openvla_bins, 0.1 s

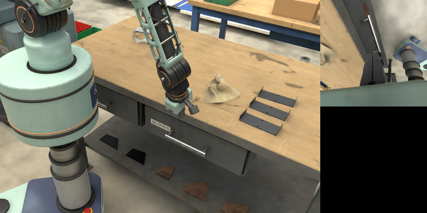R 78 44 1044, 16 63 76, -65 64 -40, 0. Camera 875, 2 -80 -60

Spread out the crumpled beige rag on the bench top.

138 115 132 122 128 134 73
